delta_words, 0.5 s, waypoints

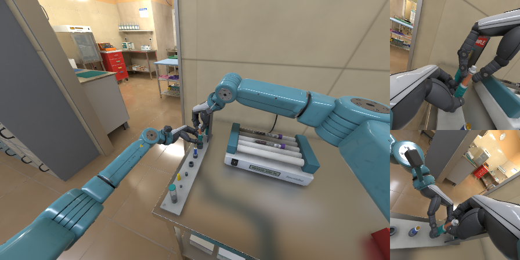R 24 325 455, 1 100 0, -63 1 77, 8, tips 15 35 124, 24 59 125, 6 58 125. L 20 391 457, 90 43 -13, -14 0 -99, 15, tips 16 -31 124, 21 -60 125, 4 -61 125. Base. Head -10 36. Camera 448, 0 59 80, 100 0 0

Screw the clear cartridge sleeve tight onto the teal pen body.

R left 1 up 1 away 1 cw 56 close 8t500504499i500498499m500498499 L right 0 close 15t501488497i499509497m499505498 B500500500
